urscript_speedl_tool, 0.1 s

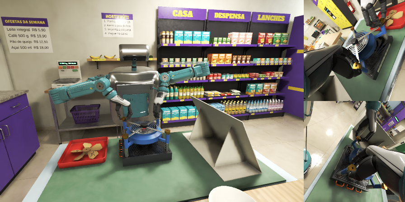R -161 341 822, 0 100 0, 100 0 -1, 19, tips 15 27 124, 24 60 126, 6 61 125. L 34 341 863, 0 100 0, 27 0 96, 20, tips 16 -30 124, 24 -65 125, 6 -63 125. Base. Camera 1291, 0 28 96, 100 1 0

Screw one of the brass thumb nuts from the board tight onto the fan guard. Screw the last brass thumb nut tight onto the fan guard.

speedl(in_tool([0.000, 0.000, 0.000, -0.03, 0.02, 1.32]), a=5) # right
rq_move(244) # right
set_thumb([0.000, 0.000, 0.000]) # right
set_index([0.000, 0.000, 0.000]) # right
set_middle([0.000, 0.000, 0.000]) # right
speedl(in_tool([0.000, 0.000, 0.000, 0.00, -0.01, 1.53]), a=5) # left
rq_move(244) # left
set_thumb([-0.003, -0.019, -0.014]) # left
set_index([0.000, 0.000, 0.000]) # left
set_middle([0.000, 0.000, 0.000]) # left
set_base([0.000, 0.000, 0.00])
